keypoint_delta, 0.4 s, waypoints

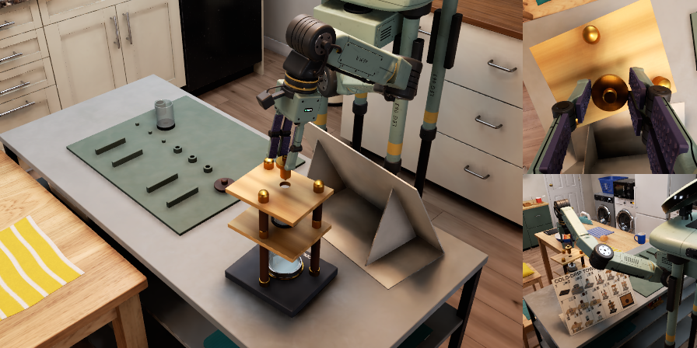R 40 693 1028, -18 98 -10, -48 0 88, 39. Base. Camera 1828, -1 58 81, 100 1 0

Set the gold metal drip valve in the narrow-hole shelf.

R498520501499500507507500493 B500500500
